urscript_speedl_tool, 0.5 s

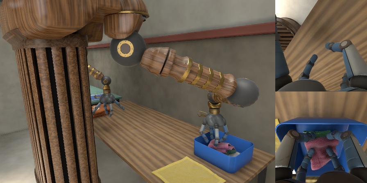R 454 563 1046, 2 100 -3, 98 -2 -17, 58, tips 0 -38 179, 38 0 179, 0 39 179, -45 0 178. L -264 510 1464, 0 100 0, -52 0 85, 44, tips 0 32 179, 146 0 157, 0 -32 179, -144 0 159. Base. Camera 649, -1 22 98, 100 4 0

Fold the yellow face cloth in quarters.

speedl(in_tool([-0.011, 0.004, -0.082, 0.05, 0.05, 0.00]), a=5) # right
rq_move(179) # right
set_thumb([0.000, 0.000, 0.000]) # right
set_index([0.000, 0.000, 0.000]) # right
set_middle([0.000, 0.000, 0.000]) # right
set_ring([0.013, -0.001, 0.000]) # right
speedl(in_tool([0.000, 0.000, 0.000, 0.00, 0.00, 0.00]), a=5) # left
rq_move(198) # left
set_thumb([0.000, 0.000, 0.000]) # left
set_index([0.000, 0.000, 0.000]) # left
set_middle([0.000, 0.000, 0.000]) # left
set_ring([0.000, 0.000, 0.000]) # left
set_base([0.000, 0.000, 0.000])
